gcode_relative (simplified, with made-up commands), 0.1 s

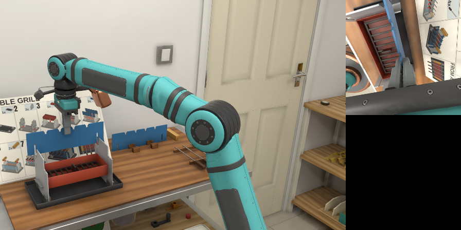R 753 371 206, 0 0 -100, 100 4 0, 3. Camera -498 699 742, 81 -48 -35, -50 -87 6

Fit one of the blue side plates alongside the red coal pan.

G91 G1 X-0.7 Y-0.8 Z-6.0 A0.0 B0.0 C0.0 S0.0
